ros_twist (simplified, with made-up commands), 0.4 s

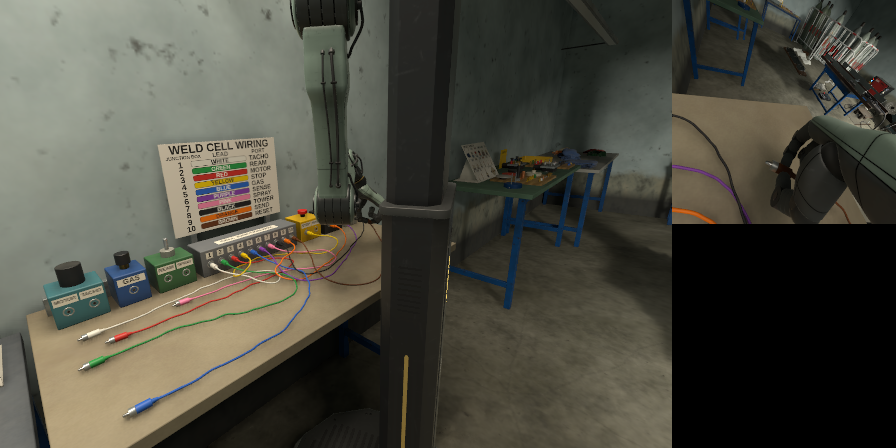R 124 -453 87, 17 -2 -99, -88 -45 -15, 1, tips 23 41 128, 26 68 130, 8 54 75, -13 52 67. Base. Camera -198 664 458, 36 -88 -30, -93 -37 -3

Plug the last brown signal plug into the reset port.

twist: {linear: {x: 0.250, y: 0.011, z: -0.055}, angular: {x: 0.15, y: -0.10, z: 0.95}}
gripper: {position: 0.000}
thumb: {thumb_x: 0.000, thumb_y: 0.000, thumb_z: 0.000}
index: {index_x: 0.000, index_y: 0.000, index_z: 0.000}
middle: {middle_x: 0.000, middle_y: 0.000, middle_z: 0.000}
ring: {ring_x: 0.000, ring_y: 0.000, ring_z: 0.000}
cmd_vel: {linear: {x: 0.000, y: 0.000}, angular: {z: 0.000}}
